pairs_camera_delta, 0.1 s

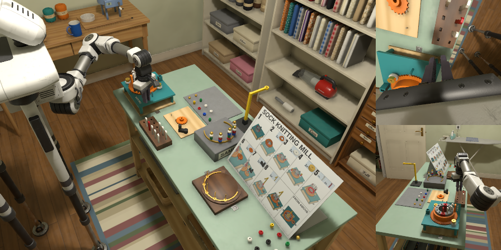R -197 -124 1477, -1 72 69, -53 59 -61, 12. Base. Camera 1083, 0 -72 -69

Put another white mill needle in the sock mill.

position x=-1 y=+32 z=-20 rotation rx=+0.1 ry=+13.7 rz=+13.2
